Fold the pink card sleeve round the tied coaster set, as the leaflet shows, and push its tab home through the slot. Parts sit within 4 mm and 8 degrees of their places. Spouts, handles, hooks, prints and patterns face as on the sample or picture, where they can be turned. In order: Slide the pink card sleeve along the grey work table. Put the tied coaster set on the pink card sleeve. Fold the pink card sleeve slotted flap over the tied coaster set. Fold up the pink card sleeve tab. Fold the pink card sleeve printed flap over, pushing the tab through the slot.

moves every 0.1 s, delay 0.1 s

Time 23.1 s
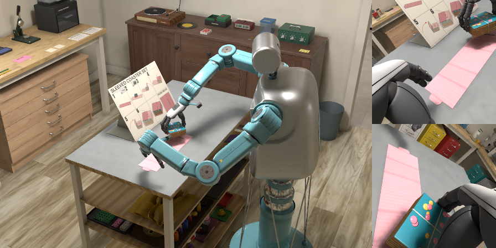C530 R479806762500600500411501455082t515499624i521596625m504597625e548732821 L460801688531594516558495419096t515518620i521388621m504388622e517774626

R486504464500473500500
R486506465499474501500
R487507467499476501500
R490509473500480500500
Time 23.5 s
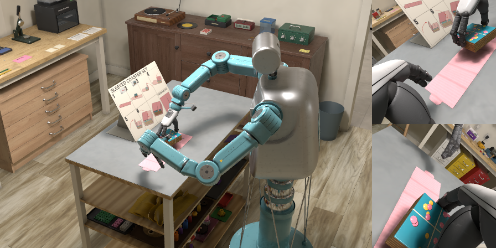C530 R473808747501600500434501425082t515499624i521596625m504597625e539737810 L460801688531594516558495419096t515518620i521388621m504388622e517774626

R494511483500487500500
R498509492500494501500
R500505498
hold
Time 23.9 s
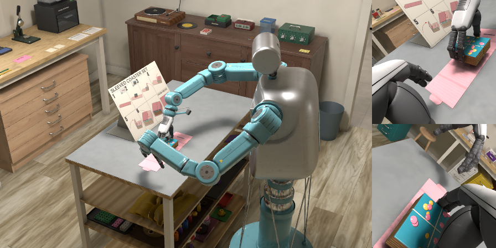C530 R470812739501600500450500413082t515499624i521596625m504597625e536745801 L460801688531594516558495419096t515518620i521388621m504388622e517774626

R500500500
hold
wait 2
L501500499
R500499501 L502500498
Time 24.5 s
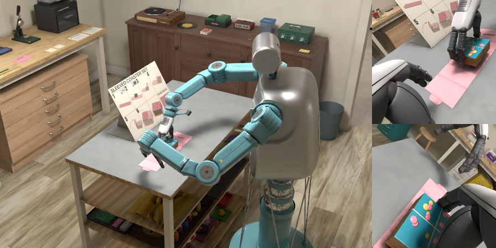C530 R470812739500600500450500413082t515499624i521596625m504597625e536745801 L460801688531594516558495419096t515518620i521388621m504388622e517774626

hold
hold
hold
R500503500
R500506501
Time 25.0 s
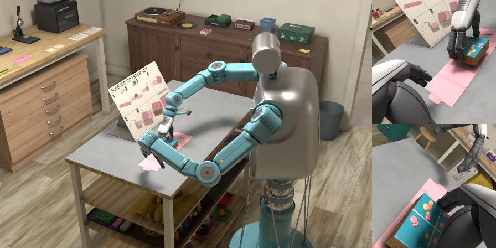C530 R470812739500600500450500413082t515499624i521596625m504597625e536745801 L460801687531594516558495419096t515518620i521388621m504388622e517774625

R500510501500501500500e499503498
R499511501e499503498
R500509501
R500506500
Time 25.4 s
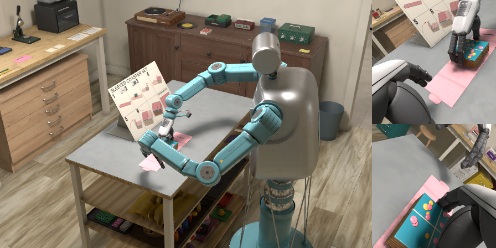C530 R470816740500600500450500414082t515499624i521596625m504597625e536747800 L460801687531594516558495419096t515518620i521388621m504388622e517774625

L500499500
hold
hold
hold
hold
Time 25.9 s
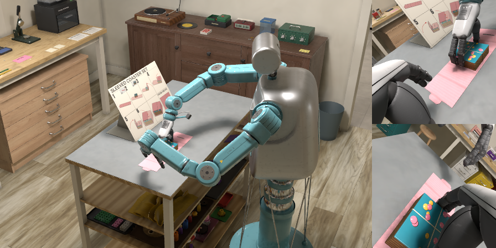C530 R470818740500600500450500414084t515498624i521597625m504597625e536748800 L460800687531594516558495419096t515518620i521388621m504388622e517774625

Rt500517501i499489501m500495500
Rt500506501i500496501m500498500
Rt500499500i500501500m500501500
Rt500499500i500501500
Rt500499500i500502500m500502500
Rt500498500i500502500m500503500
R500497500t500494500i500505500m500506500
R500492500t500491499i500507499m500507500
R500484500
R500480500t501497499
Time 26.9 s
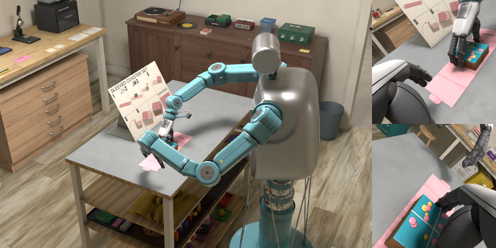C530 R470817740500600500450500414095t515492624i521602625m504602625e536747800 L460801687531594516558495419096t515518620i521388621m504388622e517774625

R500482500
R500488501
hold
R500498500
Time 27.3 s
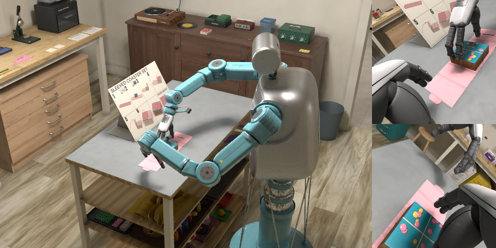C530 R470809740500600500450500414096t515487623i521606624m504606625e536743802 L460800687531594516558495419096t515518620i521388621m504388622e517774625

Rt500501500
hold
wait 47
Ri499500500m500498500
Ri498500500m500481498
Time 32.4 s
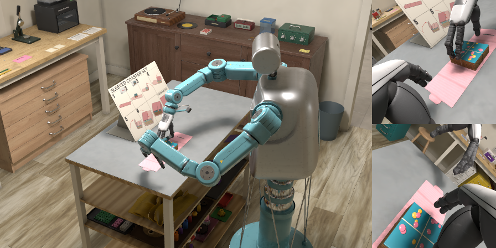C530 R470809740500600500450500414096t515488623i521606624m504606625e536743802 L460800687531594516558495419096t515518620i521388621m504388622e517774625

Ri496500500m501453483
Ri495499500m502443459
Rm502459454
Ri498500500m502483466
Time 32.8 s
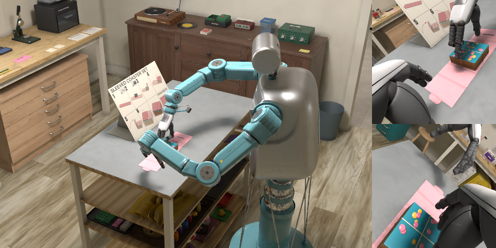C530 R470809740500600500450500414075t515488623i517605624m505551598e536743802 L460800687531594516558495419096t515518620i521388621m504388622e517774625

hold
hold
Rm500500499
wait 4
Lt500499501i498501501m500511501
Lt500497502i496503502m500539494
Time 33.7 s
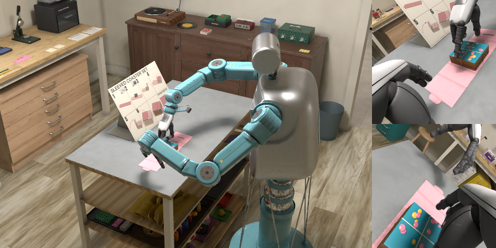C530 R470809740500600500450500414071t515488623i516605624m506543575e536743802 L460800687531594516558495419096t515518620i521388621m504388622e517774625

Lt500495503i495505503m501563469
Lt500495502i496506502m502554453
hold
hold
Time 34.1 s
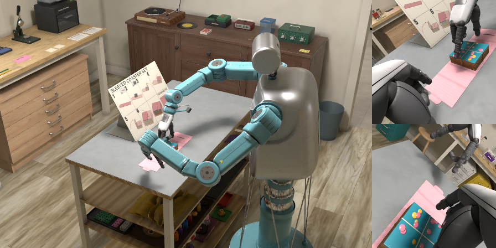C530 R470809740500600500450500414071t515488623i516605624m506543575e536743802 L460800687531594516558495419078t515514622i516393623m505449596e517774625

Lm500501493
hold
hold
hold
